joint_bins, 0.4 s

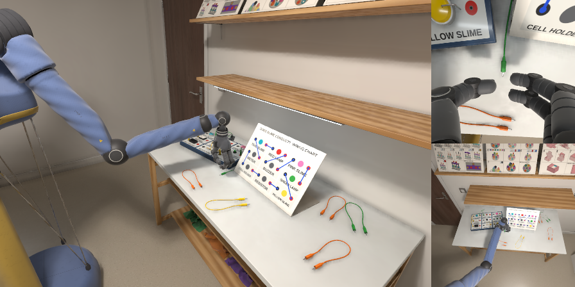R joints 11 26 49 80 26 -108 51, 472 -927 64, 0 0 -100, -62 -79 0, 20, tips 0 -23 159, 15 20 160, -15 20 160. Torso joints 891. Base. Camera -559 -1192 691, 87 25 -42, 28 -96 1

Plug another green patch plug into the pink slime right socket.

132 128 128 119 128 135 127 35 128 128 128 128 128 128 128 128 128 128 128 128 128
